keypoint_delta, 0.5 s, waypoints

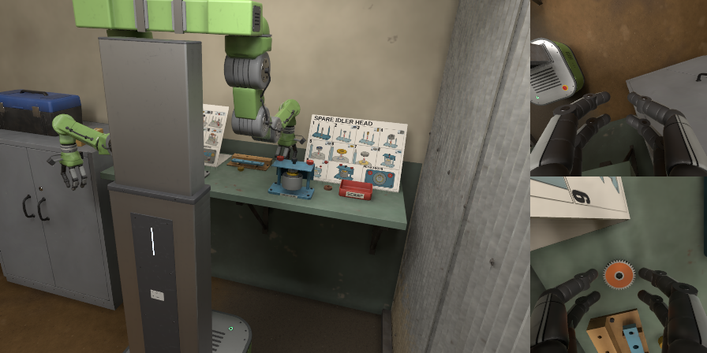R 121 578 1606, 0 100 0, -52 0 -86, 57, tips 19 -36 147, 18 36 147, -18 37 147, -18 -36 147. L -766 638 1407, 0 100 0, -80 0 59, 24, tips 19 20 146, 18 -20 147, -18 -20 147, -18 19 147. Base. Camera 626, 2 37 93, 100 -4 0

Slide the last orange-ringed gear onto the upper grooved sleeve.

R498522499499500496503500504t500502500i500499500m500499500r500501500 L500500500504500498496500503t499500500i500500500m500500500r500500500 B500500500
